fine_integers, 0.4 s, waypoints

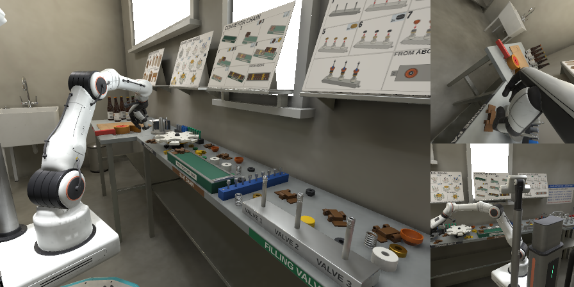R 633 462 86, 32 -1 -95, 2 100 0, 18, tips 24 39 155, 24 95 157, 9 61 101, -14 57 90, -30 56 81. Base. Camera -106 -788 364, 72 64 -25, 67 -75 1
63312,46245,8612,316,28200,-43,1815,2354,3884,15463,2381,9525,15737,875,6133,10068,-1365,5671,8988,-2994,5572,8090,0,0,0

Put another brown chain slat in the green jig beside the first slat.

63314,46245,8610,316,28201,-44,2754,2316,3238,15478,2272,10065,15637,875,6139,10594,-1377,5741,9296,-2984,5516,8349,0,0,0
